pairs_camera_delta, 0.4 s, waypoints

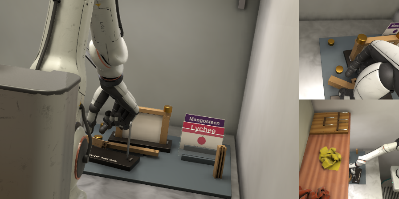R -152 85 1458, -47 82 32, 64 7 77, 17, tips 22 39 176, 25 93 178, 7 62 106, -15 57 94, -30 55 84. Base. Camera 563, 12 -96 -27

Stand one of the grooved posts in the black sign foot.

position x=-4 y=+23 z=+7 rotation rx=-0.5 ry=+1.4 rz=+1.1 grip=+1 thumb thumb_x=+0 thumb_y=+0 thumb_z=+0 index index_x=+1 index_y=+1 index_z=+0 middle middle_x=-1 middle_y=+0 middle_z=+0 ring ring_x=+0 ring_y=+0 ring_z=+0 little little_x=+1 little_y=+0 little_z=+0 | base forward=+0 left=+0 turn_left=+0.0
